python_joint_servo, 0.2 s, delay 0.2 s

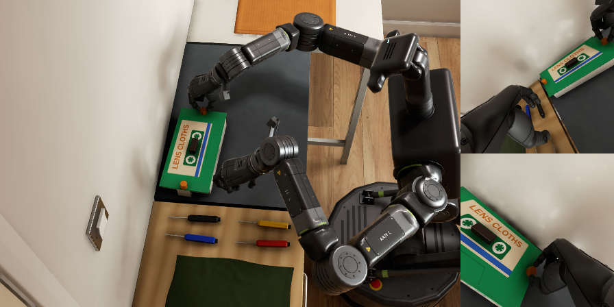R joints 108 24 -75 75 58 -80 49, 711 -110 66, 0 0 -100, 100 0 0, 9, tips 15 29 124, 15 62 126, 7 44 71, -10 40 63, -21 39 57. L joints 127 50 -85 110 76 -86 60, 568 195 138, 0 0 -100, -100 -1 0, 56, tips 15 -11 124, 24 -82 125, 6 -82 125, -10 -40 66, -21 -39 60. Torso joints 102. Base. Camera 463 919 1399, 9 -54 -84, -99 -11 -4
right.servo_j([1.891, 0.424, -1.315, 1.317, 1.021, -1.398, 0.861])
right.gripper.move(0.009)
right.move_thumb(0.015, 0.029, 0.124)
right.move_index(0.015, 0.062, 0.126)
right.move_middle(0.007, 0.044, 0.071)
right.move_ring(-0.010, 0.040, 0.063)
right.move_little(-0.021, 0.039, 0.057)
left.servo_j([2.218, 0.866, -1.487, 1.912, 1.329, -1.499, 1.053])
left.gripper.move(0.056)
left.move_thumb(0.015, -0.011, 0.124)
left.move_index(0.024, -0.082, 0.125)
left.move_middle(0.006, -0.082, 0.125)
left.move_ring(-0.010, -0.040, 0.066)
left.move_little(-0.021, -0.039, 0.060)
torso.move(0.102)
base.move(0.000, 0.000, 0.000)

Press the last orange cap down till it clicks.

right.servo_j([1.950, 0.480, -1.304, 1.442, 1.073, -1.485, 0.910])
right.gripper.move(0.018)
right.move_thumb(0.015, 0.020, 0.124)
right.move_index(0.014, 0.072, 0.126)
right.move_middle(0.007, 0.044, 0.073)
right.move_ring(-0.010, 0.040, 0.065)
right.move_little(-0.021, 0.039, 0.059)
left.servo_j([2.217, 0.866, -1.488, 1.912, 1.328, -1.498, 1.054])
left.move_ring(-0.010, -0.040, 0.065)
